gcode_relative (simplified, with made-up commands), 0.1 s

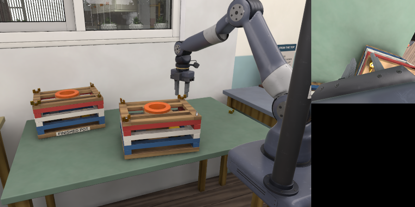R 565 157 185, 0 0 -100, -89 -45 0, 46. Base. Camera -453 674 549, 88 -33 -34, -35 -94 0

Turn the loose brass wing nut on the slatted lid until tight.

G91 G1 X-8.3 Y8.6 Z0.3 A0.0 B0.1 C2.4 S46.0
